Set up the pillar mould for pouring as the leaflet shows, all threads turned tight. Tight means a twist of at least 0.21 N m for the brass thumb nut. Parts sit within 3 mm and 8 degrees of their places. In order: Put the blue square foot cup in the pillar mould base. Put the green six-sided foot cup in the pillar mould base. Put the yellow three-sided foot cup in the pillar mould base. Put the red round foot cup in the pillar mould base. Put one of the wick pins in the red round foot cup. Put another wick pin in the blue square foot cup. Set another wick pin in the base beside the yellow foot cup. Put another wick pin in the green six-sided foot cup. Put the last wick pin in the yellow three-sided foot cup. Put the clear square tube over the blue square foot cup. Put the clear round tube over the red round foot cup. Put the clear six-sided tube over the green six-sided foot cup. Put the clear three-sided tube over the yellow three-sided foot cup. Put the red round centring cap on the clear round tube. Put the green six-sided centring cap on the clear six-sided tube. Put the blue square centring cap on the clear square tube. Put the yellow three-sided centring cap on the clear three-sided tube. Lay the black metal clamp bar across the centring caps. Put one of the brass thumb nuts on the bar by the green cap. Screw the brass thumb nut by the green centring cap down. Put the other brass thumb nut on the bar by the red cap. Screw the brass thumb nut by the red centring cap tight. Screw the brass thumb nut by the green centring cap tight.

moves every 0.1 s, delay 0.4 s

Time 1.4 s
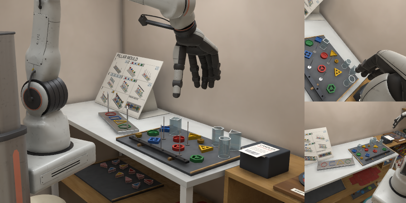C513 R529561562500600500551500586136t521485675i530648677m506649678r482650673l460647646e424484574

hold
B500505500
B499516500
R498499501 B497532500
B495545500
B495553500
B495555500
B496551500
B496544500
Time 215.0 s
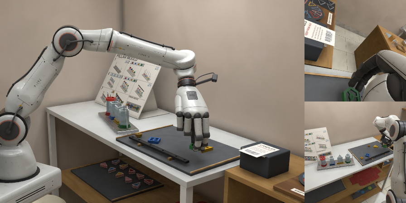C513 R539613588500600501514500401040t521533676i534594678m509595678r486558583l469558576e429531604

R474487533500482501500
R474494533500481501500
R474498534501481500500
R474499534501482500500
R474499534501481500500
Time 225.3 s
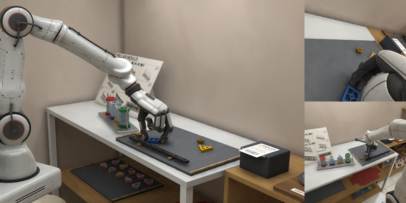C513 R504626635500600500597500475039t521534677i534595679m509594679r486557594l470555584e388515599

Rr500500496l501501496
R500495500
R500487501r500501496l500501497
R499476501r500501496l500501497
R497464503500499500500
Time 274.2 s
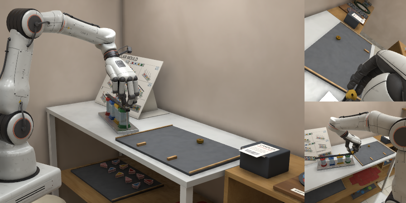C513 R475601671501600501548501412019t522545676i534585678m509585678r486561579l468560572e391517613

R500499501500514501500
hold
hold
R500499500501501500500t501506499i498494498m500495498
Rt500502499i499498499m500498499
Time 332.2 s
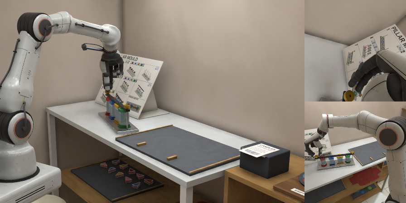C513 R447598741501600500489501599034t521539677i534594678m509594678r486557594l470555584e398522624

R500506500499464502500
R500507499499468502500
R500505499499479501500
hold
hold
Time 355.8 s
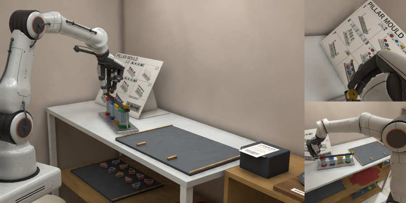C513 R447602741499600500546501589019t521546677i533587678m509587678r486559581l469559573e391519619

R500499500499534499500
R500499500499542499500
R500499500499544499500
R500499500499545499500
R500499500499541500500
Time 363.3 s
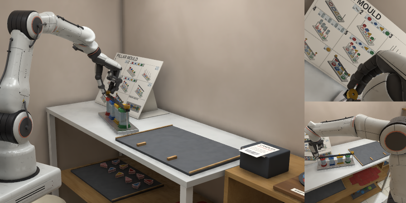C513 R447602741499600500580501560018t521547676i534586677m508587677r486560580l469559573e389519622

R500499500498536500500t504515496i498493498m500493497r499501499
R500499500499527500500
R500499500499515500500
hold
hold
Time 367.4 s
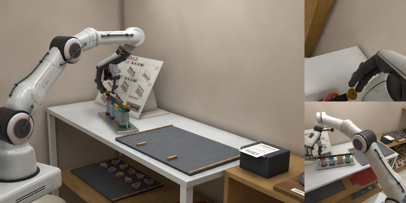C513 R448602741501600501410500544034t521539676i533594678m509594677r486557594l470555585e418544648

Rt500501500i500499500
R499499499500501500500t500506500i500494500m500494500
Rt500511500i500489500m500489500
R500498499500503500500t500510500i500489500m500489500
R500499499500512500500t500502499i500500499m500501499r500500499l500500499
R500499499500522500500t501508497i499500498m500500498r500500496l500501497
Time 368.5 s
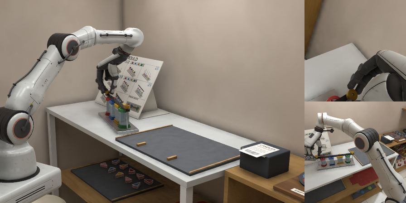C513 R448602741500600499419500559021t521545676i534588677m509588677r486557593l469556584e416539644

R499498499501534499500r500501496l500501497
R499498499501529499500t503515496r500501496l500501497
R498498499501527498500
R498499499501526498500r500501497l500501497
R498499500500525499500
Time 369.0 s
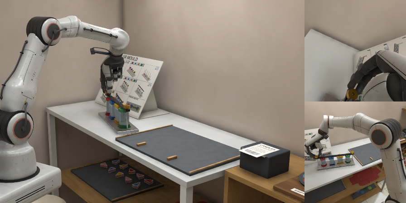C513 R448602741499600499477501597018t521547676i534587677m509587677r486557586l470557578e402524627

R499498500500525499500r499502498
R499498500500525499500
R498499500500524499500
R498499500500525499500r500502499
R499499500500527499500
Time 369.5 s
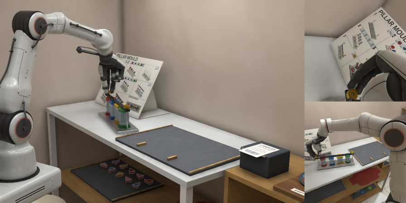C513 R447602741499600499528501596018t521547676i534587677m509587677r486559581l469559573e393519620

R499499500499528499500
R499498500499528499500
R499499500499534499500
R499499500499542499500
R500499501499544499500
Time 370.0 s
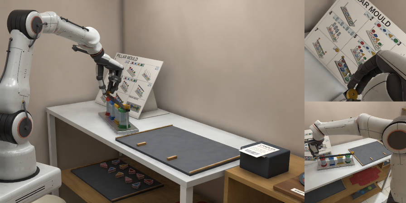C513 R448602741499600500570501572018t521547676i534586677m509587677r486561580l469559573e389519620

R500499501499545499500
R500498501498541499500
R500499501498536500500
R500499500499527500500t504515496
R500499500499514500500
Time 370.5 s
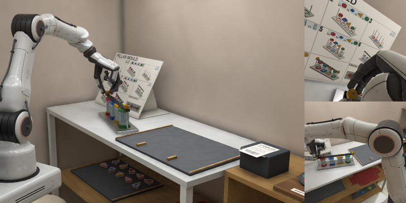C513 R447602741499600501599501510018t521547676i534587677m509587677r486561580l469559572e389524633

R501499500499504500500
hold
hold
R501498499500500500500t503510497i499496498m500496498
R501498499500501500500t501502500i500499500m500499500
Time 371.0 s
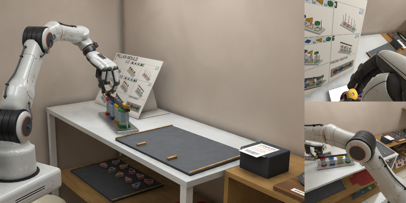C513 R447602741500600501590500455018t521547676i534587677m509587677r486561580l469559572e391535650

R501496499500499500500t500499500i500501500m500501500
R501494499500495500500t500499500i500501500m500501500
R500492499500486500500t500499500i500502500m500502500
R500492498500476500500t500498500i500503500m500503500
R500493498501467500500t500495500i500505500m500505500r500499502l500499502
R500494498501460500500r500500505l500499504
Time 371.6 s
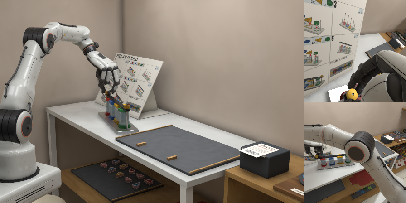C513 R447602741500600500589500454020t521546676i534587678m509587677r486561580l469559572e391535651

R500496497501456500500t501496500r500499506l500498504
R500498497501455501500r500499504l501498508
R500498498502457501500m500501500r500496506
R500498498502464500500i500501500r500498507l500500504
R500498498502470500500r500498506l501500502
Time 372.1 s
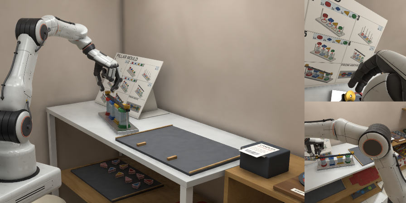C513 R447599741500600499600500503030t521541677i534592677m509593677r486561582l469558574e389525636

R501498498502471501500l501500502
R502498498502473501500r500500502
R501499498501474500500l500499502
R501499498501475500500
R501499498501475501500
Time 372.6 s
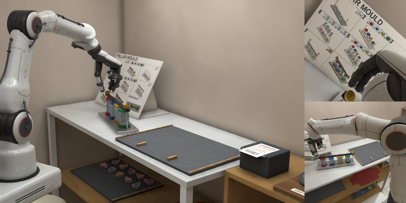C513 R447599741500600498576501565033t521539677i534594677m509594677r486557591l469557582e389519621

R501499498501474501500l501500500
R501499499501473501500
R501499499501473501500
R501499500500472502500
R500500500500468502500
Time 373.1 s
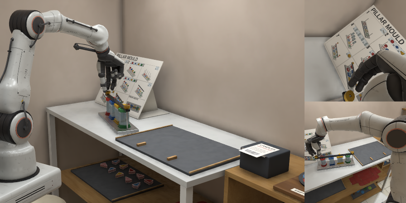C513 R447599741501600499530501595034t521539677i534594677m509594677r486557594l469555585e392519619

R500501499500465501500
R500502499500463501500
R501503499500461502500
R501505499499460502500
R501506499499463501500
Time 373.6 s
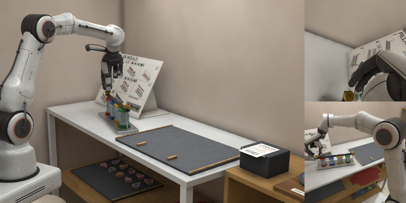C513 R447599741501600500476501597034t521539677i534594677m509594677r486557594l470555585e401523627

R500506500499469501500
R499504499499481502500
R499502499499493501500
hold
R499500499499500501500
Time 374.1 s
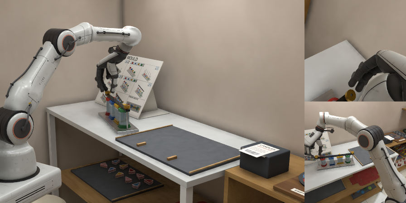C513 R448600741501600501419500558034t521539677i534594677m509594677r486557594l470555585e415538643

R500500499
hold
Rt500501500m500499500
Rt500507500i500495500m500494500
R500499499500501500500t500512500i500490500m500489500
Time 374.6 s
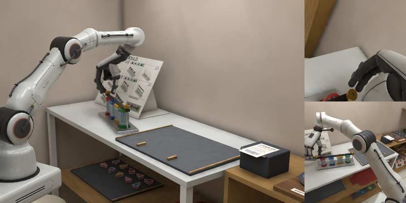C513 R448602741500600501410500543034t521539677i534594677m509594677r486557594l470555585e418545649

Rt500510500i500490500m500490500
R500499499500501500500t500499500i499496500m500500501
Rt501509497i499498499m500496498r500500499l500500499
R500500499500501500500t502521493i498493497m499491495r500500496l500500496
R500499499500507500500t503526491i498490496m499488494l501500496
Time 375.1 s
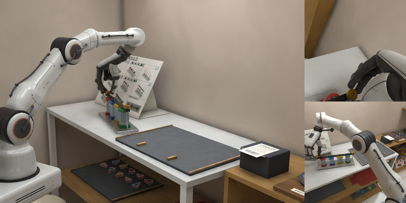C513 R448602741500600500410500544021t521546677i534588678m509588678r486557594l470555585e419545649

R499499499500514500500t502522493i498491497m499490496r500500496l501501496
R499499499501523499500m500490496r500500496l501501496
R499498499501530499500t502525492i498489497m500489496r500500496
R499498499501535499500t502528490i498488496m500487495r500501496l500501497
R499499499501536500500t503531488i498486495m499486494r500501496l500501497
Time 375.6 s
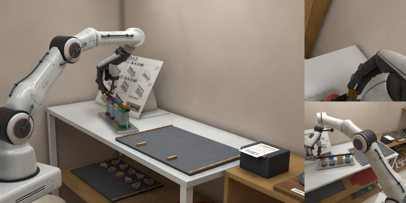C513 R448602741499600499414500551018t522548676i534587677m508586677r486557590l470556581e418543648

R499499499501536499500r499501496l500501497
R499498499501536499500r499501496l500501497
R499498499502534498500l500501497
R499498499501531498500r500502498l500501498
R499499500500528498500
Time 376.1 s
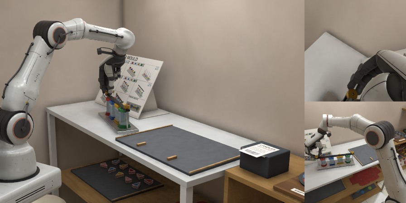C513 R448602741499600499457501590017t521548676i534586677m508586677r486558584l470558576e407528633

R499499500500526499500
R499499500501525499500r499502499
R499499500501523498500
R499498500500522498500
R500498500500516499500
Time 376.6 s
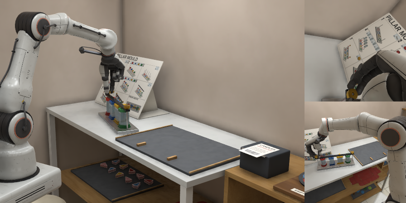C513 R447602741499600499516501599017t521548676i534586677m508586677r486560580l469559573e396520622

R500498500500508499500
hold
hold
R500498500500508499500
R500498500500516500500
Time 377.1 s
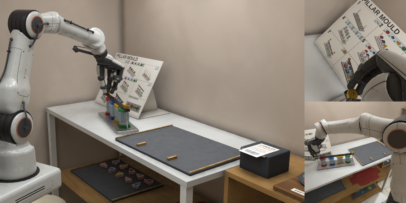C513 R447602741499600500551500586017t521548676i534586677m508586677r485561580l469559572e391518619

R500498500500519500500
R500498500500517499500
R500498500500511499500
R501498500
hold
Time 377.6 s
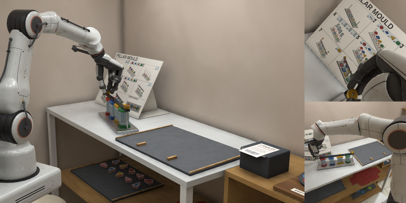C513 R447602741499600500564500577017t521548676i534586677m508586677r485561580l469559572e389518619

hold
R501498500499508500500
R501498500499516500500
R500498500500518499500
R500498500500518499500
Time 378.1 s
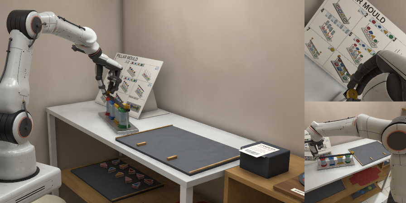C513 R447602741500600500574500568017t521548676i534586677m508586677r485561580l469559572e389519620

R501498500500511499500
hold
hold
R501498500500509500500
R501498500500517500500
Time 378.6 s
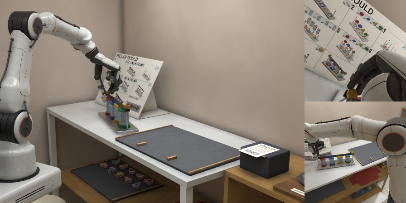C513 R447602741500600500589500545017t521548676i534586677m508586677r485561580l469559572e388520624

R501498500499519500500
R501498500499517500500
R501498500500511500500
hold
hold
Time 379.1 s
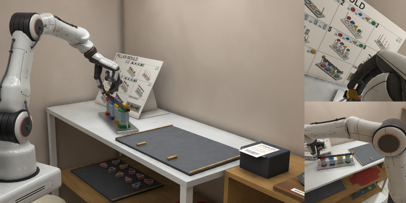C513 R447602741500600500596500529016t520548676i534586677m508586677r485561580l469559572e388521627

R501498499499508500500
R501498499500517500500
R501498500500520499500
R501498500500518499500
R501498499499510500500
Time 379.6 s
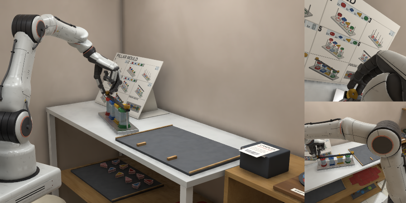C513 R447602741500600500599500515016t520548676i534586677m508586677r485561580l469559572e388523632

hold
R501498499500501500500
hold
hold
R501498499500508500500
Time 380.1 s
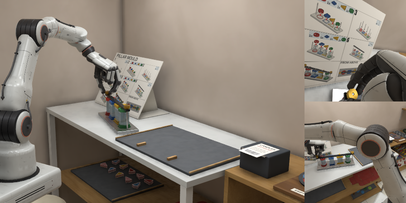C513 R447602741500600500599500488016t520548676i534586677m508586677r485561580l469559572e389527640

R501498499500517500500
R501499499500519500500t506530489i496486495
R501498499500518500500
R501498499499511500500
hold
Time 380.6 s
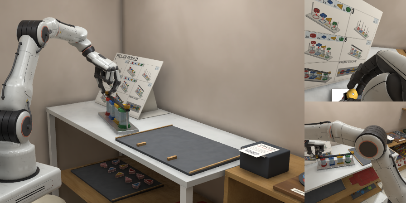C513 R447602741500600500598500479016t520548676i534586677m508586677r485561580l469559572e389528642

R501498499500501500500
hold
hold
R501499499500508500500
R501498499500517500500
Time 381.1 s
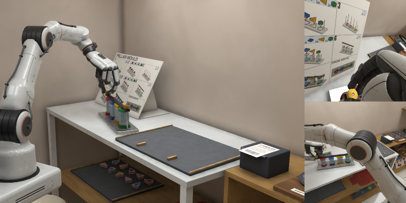C513 R447602741500600500591500459017t521548676i533586677m508586677r485561580l469559572e391534649

R501498499500520500500
R501499499500517500500
R501499499500511501500
hold
hold
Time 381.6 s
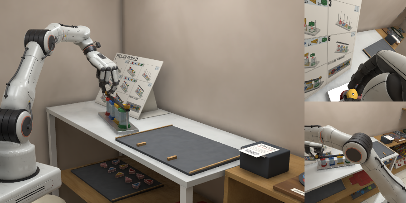C513 R447602741500600501584500445017t521548676i533586677m508586677r485561580l469559572e392538653

Rt504530489i498485495
Rt503523493i498489497m500489496
R501498498500501500500t501508498i499496499m500496499
Rt500499500i500501500m500501500
R501496499500499500500t500499500i500501500
R500494499500495500500t500499500i500502500m500502500
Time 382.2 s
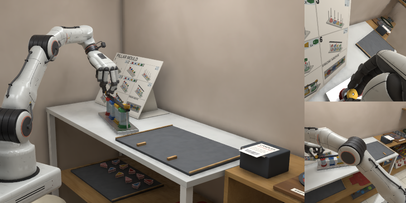C513 R447602742500600501576501435017t521548676i533586677m508586677r485561580l469559572e394543659

R500492498500485500500t501499500i500502500m500502500
R500492498500475500500t501494500i500506500m500506500r500499502l500499502
R499494498501467500500m501505500r500500505
R499496498501462500500i500503500m501504500r500497508l501497507
R499496498501460500500i500501500r500499504l501499504
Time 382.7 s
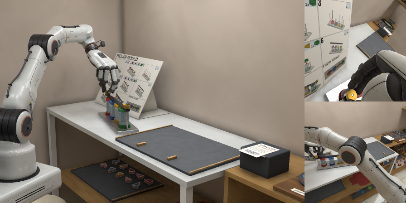C513 R447601742500600500579500439022t520545677i533588678m508588678r485561580l469559572e394543658

R499497498501459500500r501496506l502497505
R499498498502457500500r501497505l501498504
R500499498502460500500l501498504
R500499498502464500500r500500503
R500499498502466501500l500501502
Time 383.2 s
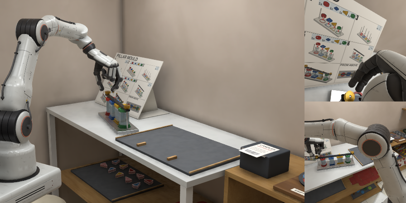C513 R447599741500600498600500502033t521539677i533594678m509594678r485559587l469556578e389527639

R500498497502468501500r499501502
R501498498502472500500l500501502
R501499498501474500500
R501499498501475501500
R501499499501475501500
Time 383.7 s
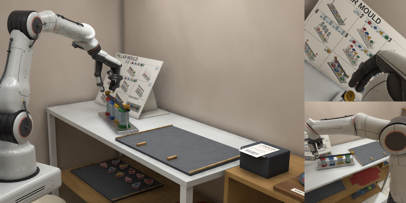C513 R447599741500600498578501563034t521539677i533594678m509594678r486556593l470554583e389519622

R501499499501475501500
R500499499501475501500
R500499499501475501500
R500500499501475501500
R500501499500472502500
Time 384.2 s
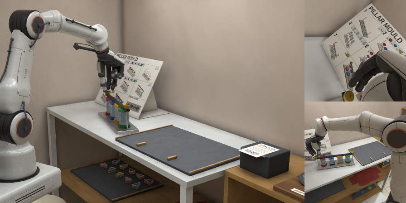C513 R447599741501600499533501594034t521539677i533594678m509594678r486557594l469555585e391519619

R500501499500468502500
R501501499500466501500
R500502500500465501500
R500503500500461502500
R500505499499460502500
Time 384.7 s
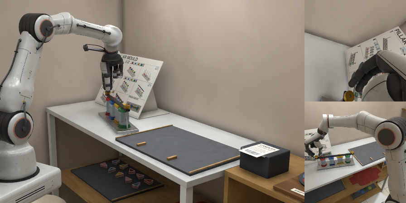C513 R447599741501600500483501598034t521539677i533594678m509594678r486557594l469555585e398522624

R500506499499463501500
R500507499499468501500
R499505499498480502500
R499502500498492502500
R499500499
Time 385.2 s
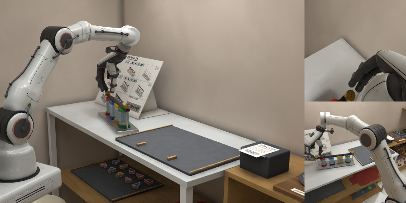C513 R448600741501600501423500564034t521539677i533594678m509594678r486557594l469555585e412534639

hold
Rt500502500m500498500
Rt500508500i500494500m500493500
R499499500500501500500t500512500i500489500m500489500
Rt500506500i500489500m500495500
